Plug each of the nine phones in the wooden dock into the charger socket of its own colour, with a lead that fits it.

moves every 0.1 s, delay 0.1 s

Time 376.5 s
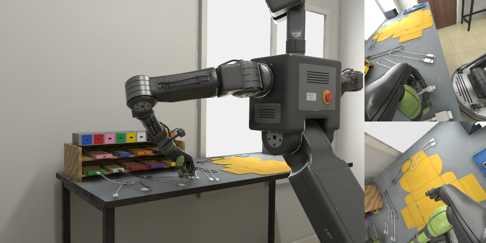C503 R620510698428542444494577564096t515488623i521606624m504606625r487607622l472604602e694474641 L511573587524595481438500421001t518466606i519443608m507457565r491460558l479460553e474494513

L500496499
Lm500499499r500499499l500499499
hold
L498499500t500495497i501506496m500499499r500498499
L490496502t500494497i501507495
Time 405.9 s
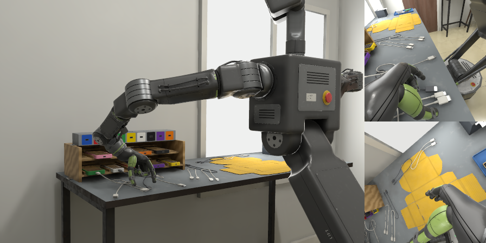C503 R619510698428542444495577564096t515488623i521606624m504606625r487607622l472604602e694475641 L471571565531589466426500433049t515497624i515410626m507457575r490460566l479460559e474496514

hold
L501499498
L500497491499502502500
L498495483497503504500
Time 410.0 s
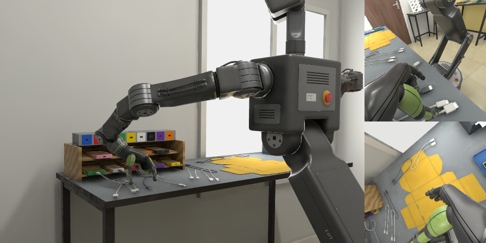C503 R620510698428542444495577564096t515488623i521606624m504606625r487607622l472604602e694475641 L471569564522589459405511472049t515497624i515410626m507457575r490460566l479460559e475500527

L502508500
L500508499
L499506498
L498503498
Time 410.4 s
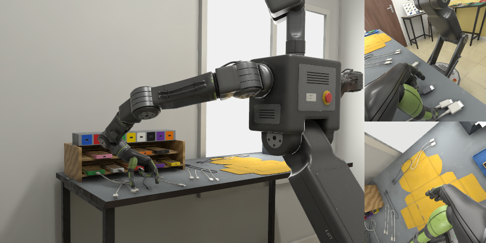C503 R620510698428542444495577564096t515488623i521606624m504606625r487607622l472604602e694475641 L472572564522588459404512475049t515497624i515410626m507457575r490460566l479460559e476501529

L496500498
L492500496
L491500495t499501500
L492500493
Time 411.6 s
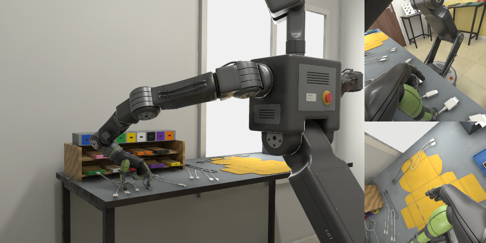C503 R620510698428542444495577564096t515488623i521606624m504606625r487607622l472604602e694475641 L466573556521589459404512475043t515494623i515416620m507457575r490460566l479460559e475501526

L500494503499500504500t500491489i501509496
L498501505498500507500t501490495i501510499
L496506505498500509500t500494499i500505500
L498504503499500506500t501493500i500502500
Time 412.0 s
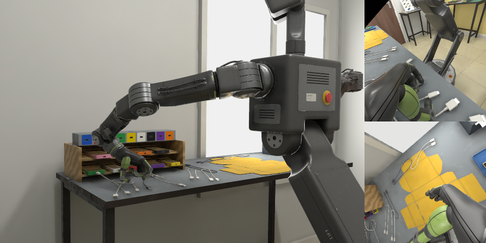C503 R620510698428542444495577564096t515488623i521606624m504606625r487607622l472604602e694475641 L465572558515589457403504475020t517478606i517431608m507457575r490460566l479460559e475498526

Lt500501500i500502499m500500499r500500499
L500500499500500501500t500501500i500503500r499500500
Lt500498500r500500501
Lr500500501
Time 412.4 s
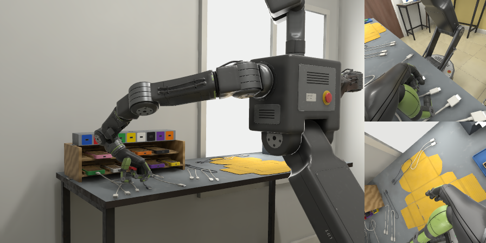C503 R620510698428542444495577564096t515488623i521606624m504606625r487607622l472604602e694475641 L464573559511589456403500475017t517477607i517433607m507457574r490460566l479460559e475498526

Lm500500501
Lt501497498i501504498m500500499r500500498l500500499
Lt501498500i500499500m500500501r500500499l500501500
Lt500497499i500503499m500500499r500500499
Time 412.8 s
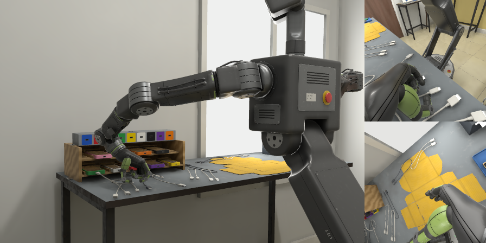C503 R620510698428542444495577564096t515488623i521606624m504606625r487607622l472604602e694475641 L464573559511589456403500475011t517472606i518436607m507457574r490460566l479460559e475498526

Lt500500501i500498501m500500501r500500501l500500501
hold
Li500498501
L500499499501500500500
L501500496506500501500
L502502494512500503500
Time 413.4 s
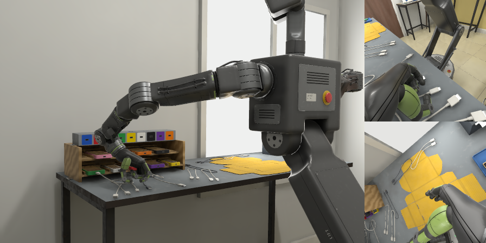C503 R620510698428542444495577564096t515488623i521606624m504606625r487607622l472604602e694475641 L464573559511589457403500475012t517472607i518434608m507457574r490460566l478461560e475498526

L503503492515500504500
L503503492517500504500
L503504492517500504500
L503506493516500504500
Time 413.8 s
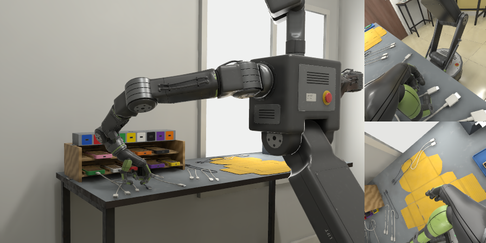C503 R620510698428542444494577564096t515488623i521606624m504606625r487607622l472604602e694475641 L465574557506597476403500475012t517472607i518434608m507457574r490460566l478461560e474495512

L502508495510499502500
L501509498
L500509499501500500500
L500507500
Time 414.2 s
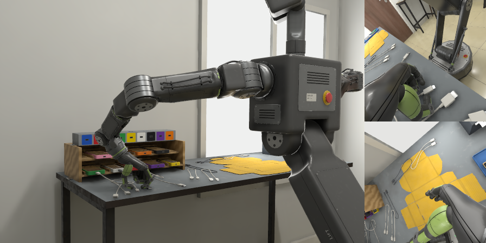C503 R619510698428542444495577564096t515488623i521606624m504606625r487607622l472604602e694475642 L465579556502600491403500474012t517472607i518434608m507457574r490460566l478461560e475495504

L501503499
L501503499
hold
Lt499501500
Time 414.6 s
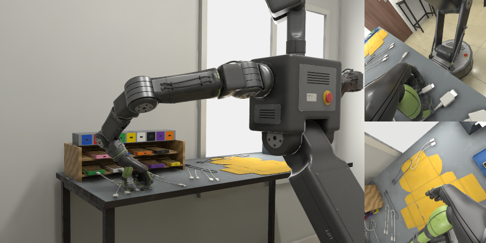C503 R620510698428542444494577564096t515488623i521606624m504606625r487607622l472604602e694475642 L465579556502600492403500474011t518472606i518434607m507457574r490460566l478461560e475495505

Li499500501
L500502499
L500501499t500496501i500504501
L500501499
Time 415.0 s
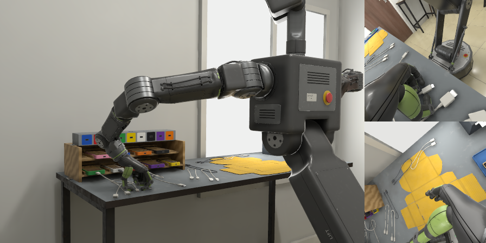C503 R620510698428542444494577564096t515488623i521606624m504606625r487607622l472604602e694475642 L465579556502600492403500474012t517472606i518435607m507457574r490460566l478461560e475495505

Lt500496500i500505500
Lt500497500i501505500
Lt500497500i501505500
Li501504500
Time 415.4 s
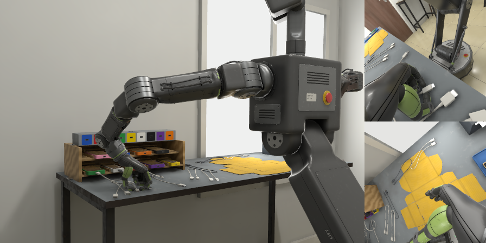C503 R620510698428542444495577564096t515488623i521606624m504606625r487607622l472604602e694475642 L465579556502600492403500474005t518468606i518440607m507457574r490460566l478461560e475495505

Lt499502500i500504500
Lt500502500i499500500
Lt500497499i500503499m500500499r500500499l500500499
Lt501492497i501506497m500500497r500500497l501500497
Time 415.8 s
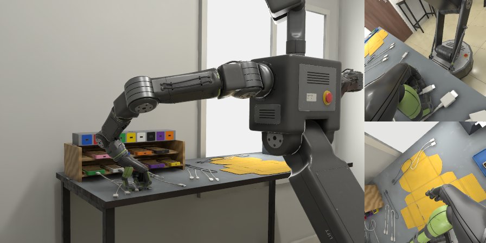C503 R620510698428542444494577564096t515488623i521606624m504606625r487607622l472604602e694475642 L466579556502600492403500474004t517469606i519443607m507457574r490460566l478461560e475495505

L500500498t501489495i502509495
L500497498t501491496m500500497r500500497l501499497
L500493498t501490496i502510495m500500497r500500497l501500497
L500489499m500500497r500500497l500500498
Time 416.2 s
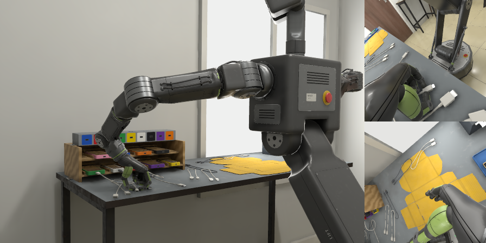C503 R619510698428542444495577564096t515488623i521606624m504606625r487607622l472604602e694475642 L465578556502600492403500474001t518466606i519443607m507457570r490460562l479460556e475495504

L500487499m500500497r500500497l500500498
L500485499m500500497r500500497l500500498
L501484499
L501489500t501490495m500500497r500499498l500499498
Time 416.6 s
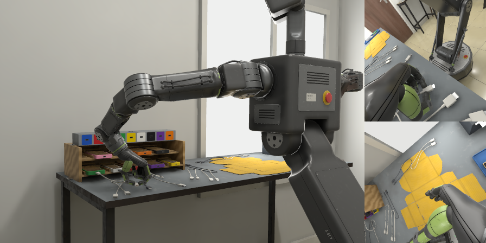C503 R620510698428542444495577564096t515488623i521606624m504606625r487607622l472604602e694475641 L465572556502600492403500475001t518466606i519443608m507457567r490460559l479460553e475493502

L500496500
hold
Lm500499498r500499499l500499499
hold
hold
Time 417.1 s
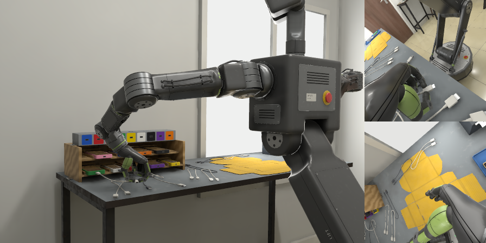C503 R619510698428542444495577564096t515488623i521606624m504606625r487607622l472604602e694475641 L465571556502600492403500475001t518466606i519443608m507456563r490459557l478459551e475492502

L494494506t501486492i502514491m500499499r499499499
L488490513500501500500i502515490
L487489515500506500500t502484492i503516490r500499499
L489490512500512500500r500499499
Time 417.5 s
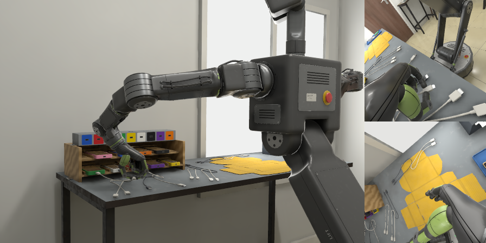C503 R620510698428542444495576564096t515488623i521606624m504606625r487607622l472604602e694475641 L462569560502600492403500476002t518466606i520443608m507455562r490458556l478458551e475493505

L492492509500520500500
L493493508499526500500
L493493508499529500500
L494493508500530499500
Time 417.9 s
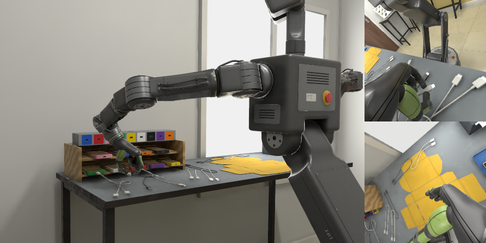C503 R619510698428542444495577564096t515488623i521606624m504606625r487607622l472604602e694475641 L458565565499600491401500515002t518466607i518444608m507455562r490457556l478458551e474493520

L494494507500530499500
L493494507499530500500e502494527
L493493507499530500500
L493492508500530500500
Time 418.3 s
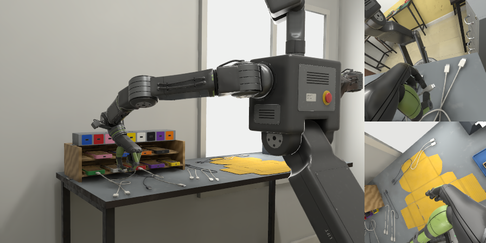C503 R620510698428542444495577564096t515488623i521606624m504606625r487607622l472604602e694475641 L454563568496600492418501558002t518466607i518444608m507455562r490457556l478458551e474491531

L493493507500530500500
L493494507500530500500
L494494507500530500500
L494494507499530500500
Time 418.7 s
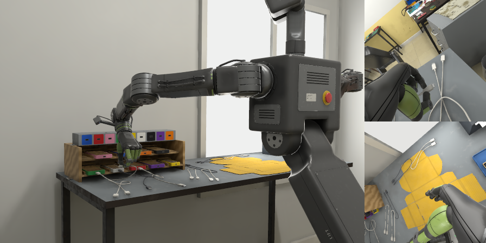C503 R620510698428542444495577564096t515488623i521606624m504606625r487607622l472604602e694475641 L452561572493600495448501585002t518466607i518444608m507455562r490457556l478458551e475490535

L493493507499530500500
L493493507500530500500
L493494507500530500500
L493494507499529500500
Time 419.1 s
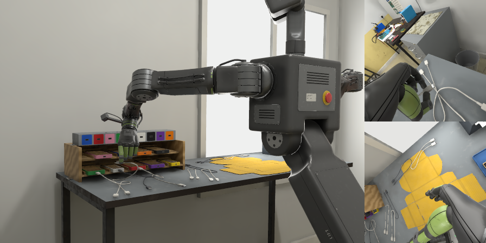C503 R620510698428542444494577564096t515488623i521606624m504606625r487607622l472604602e694475641 L448558575491600498492502600002t518466607i518444608m507455562r490457556l478458551e475486536

L492494507499529500500
L492494506500530500500
L493493507500530500500
L493493507500530500500
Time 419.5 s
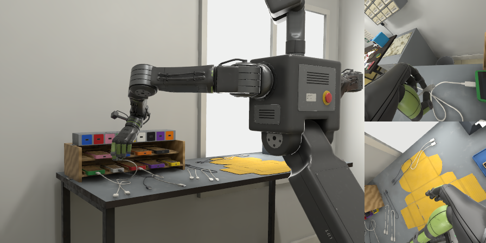C503 R620510698428542444494577564096t515488623i521606624m504606625r487607622l472604602e694475641 L445555579491600502543503590002t518466607i518444608m507455562r490457556l478458551e474482533

L492494508500530500500
L491496509499528500500
L487500515500521500500t501484491i504516489
L484504521500514500500e502499515
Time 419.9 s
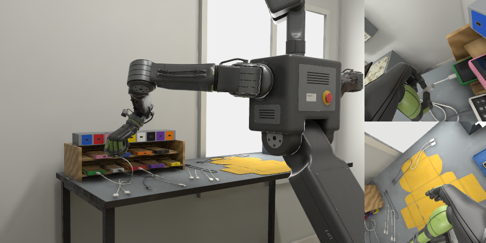C503 R620510698428542444494577564096t515488623i521606624m504606625r487607622l472604602e694475641 L441554583492600504573503568002t518466607i518444608m507455562r490457556l478458551e473480528

L484507522500507500500
L486506520
L489506516
L491504512
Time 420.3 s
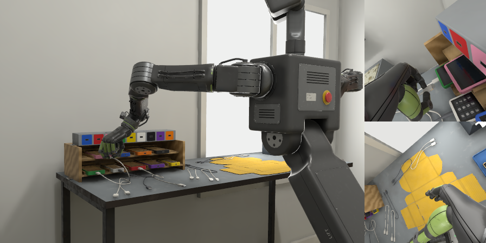C503 R620510698428542444495577564096t515488623i521606624m504606625r487607622l472604602e694475641 L434557594492600505579503561002t518466607i518444608m507455562r490457556l478458551e475482538

L495501505
hold
hold
L498499502501502499500
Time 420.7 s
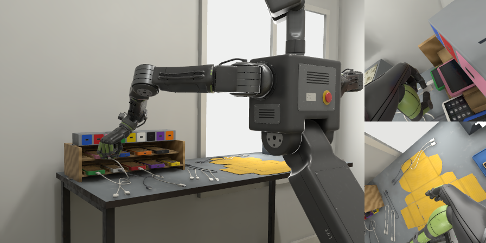C503 R620510698428542444494577564096t515488623i521606624m504606625r487607622l472604602e694475641 L433558596492600505579503562002t518466607i518444608m507455562r490457556l478458551e476482540

L495499505501504499500
L495499505500504499500
L496498504500503499500
L497498504501503499500
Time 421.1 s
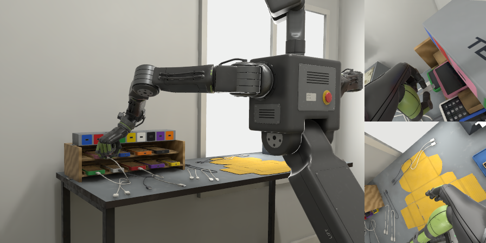C503 R620510698428542444495577564096t515488623i521606624m504606625r487607622l472604602e694475641 L431558598494600506582501558002t518466607i518444608m507455562r490457556l478458551e476483541

L498499503501503499500
L499499501
hold
hold
L499499501
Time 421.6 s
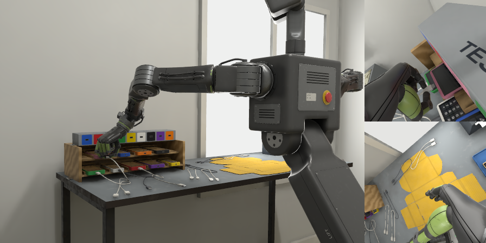C503 R620510698428542444495577564096t515488623i521606624m504606625r487607622l472604602e694475641 L430557600495600507584500555002t518466607i518444608m507455562r490457556l478458551e476483542

L497499503500501500500
L498499503498499501500
L499498502498497503500
L499498502500496501500
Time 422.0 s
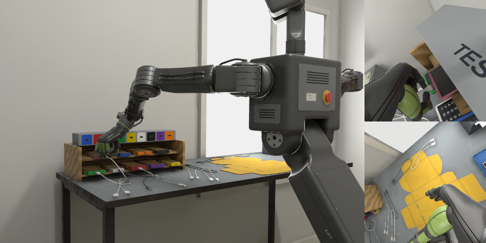C503 R620510698428542444494577564096t515488623i521606624m504606625r487607622l472604602e694475641 L429557601494600505583502556002t518466607i518444608m507455562r490457556l478458551e477483544

L498499503502495498500
L499499502502497498500
hold
hold
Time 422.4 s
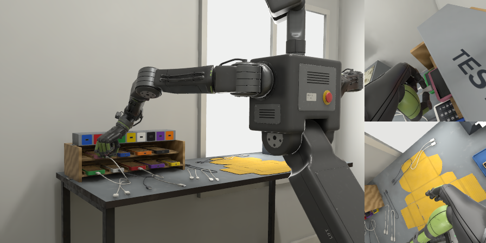C503 R620510698428542444494577564096t515488623i521606624m504606625r487607622l472604602e694475641 L429557601495600506580500560002t517466607i518443608m507455562r490457556l478458551e478484546

hold
L499499501502498498500t502481488i505519485
L498499502503496496500t502480488i505520485
L498499503503495495500
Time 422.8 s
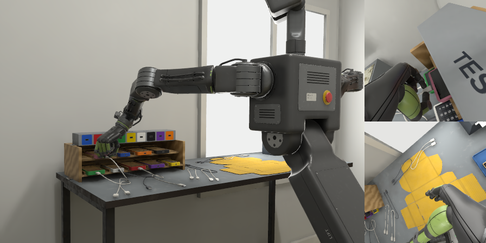C503 R620510698428542444494577564096t515488623i521606624m504606625r487607622l472604602e694475641 L429557601497600508579498562002t516466607i518443608m507455562r490457556l478458551e478484546

L499499504503496495500
L499499503502497497500
L499499503502497498500
L499498503501498499500
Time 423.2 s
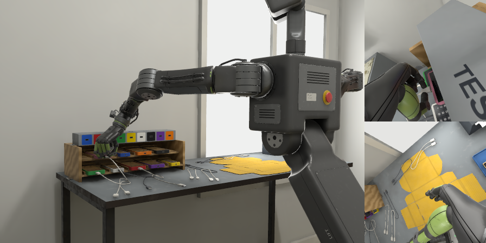C503 R620510698428542444494577564096t515488623i521606624m504606625r487607622l472604602e694475641 L428557602502599511574491566001t513465606i518443608m507455562r490457556l478458551e478485548

hold
L500499502
hold
Lt507480488
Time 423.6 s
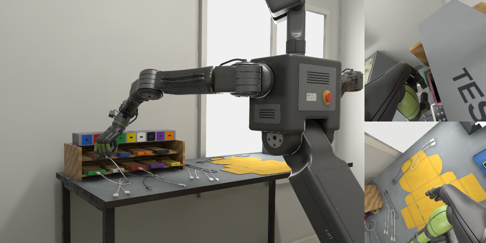C503 R620510698428542444495577564096t515488623i521606624m504606625r487607622l472604602e694475641 L428557603502599511573491567001t513465606i518443608m507455562r490457556l478458551e479485549

hold
hold
L500498501499504502500
L500498501498508504500t507481489i504519486
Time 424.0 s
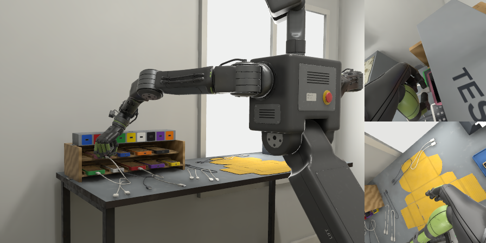C503 R620510698428542444495577564096t515488623i521606624m504606625r487607622l472604602e694475641 L428557603502599511574491567001t513465606i518443608m507455562r490457556l478458551e479485549

L500498500498509505500t507482490
L500499499498508505500t505487493i503514490
L500499499498505504500t501495498i500505497
Lt498501500i499499500
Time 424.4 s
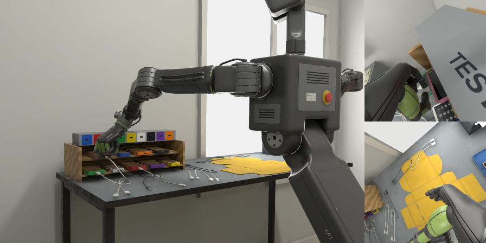C503 R620510698428542444495577564096t515488623i521606624m504606625r487607622l472604602e694475641 L428557602496600507582500557002t515466607i519443609m507455562r490457556l478458551e478484546

Lt499503500i500497500
Lt499506501i499495500
Lt502507500i499492499m500501505r500500503l500501501
Lt503502500i499495499m500502507r500501504l501502505
